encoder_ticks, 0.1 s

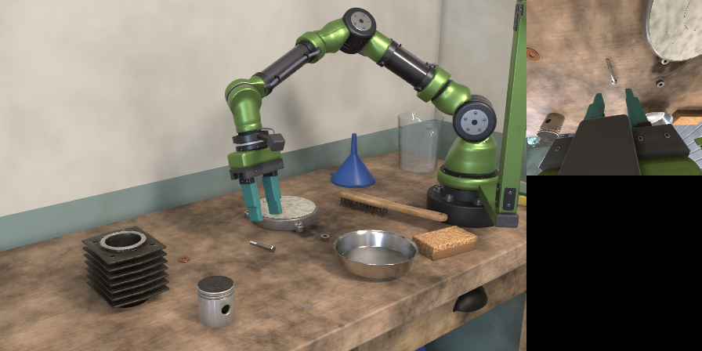R joints 8 52 52 82 -50 80 61, 412 236 81, -20 16 -97, -63 -78 0, 40. Camera 250 1325 509, 14 -94 -31, -99 -14 -2
2135,2637,2642,2983,1484,2963,2737,40

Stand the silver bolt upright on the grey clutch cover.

2160,2710,2646,2910,1513,3028,2629,40
